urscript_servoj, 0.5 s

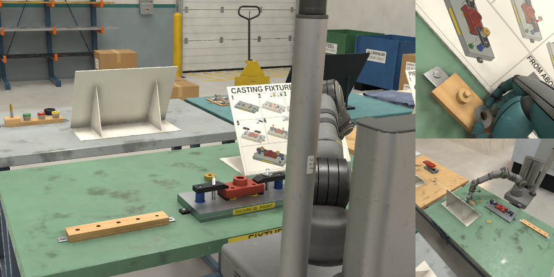R joints 32 52 -19 70 60 44 -80, 533 -339 5, 0 0 -100, 100 0 0, 14, tips 14 20 90, 15 57 91, 5 37 61. Torso joints 524. Base. Camera -764 694 578, 86 -43 -28, -44 -90 2
servoj([0.5615, 0.9149, -0.3293, 1.2244, 1.0551, 0.7709, -1.3992])
rq_move(211)
set_thumb([0.014, 0.020, 0.090])
set_index([0.015, 0.057, 0.091])
set_middle([0.005, 0.037, 0.061])
set_torso([0.524])
set_base([0.000, 0.000, 0.0000])

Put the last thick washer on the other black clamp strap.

servoj([0.5534, 0.8900, -0.3437, 1.2218, 1.0326, 0.7937, -1.3693])
rq_move(255)
set_thumb([0.014, 0.024, 0.089])
set_index([0.015, 0.053, 0.090])
set_middle([0.005, 0.037, 0.056])
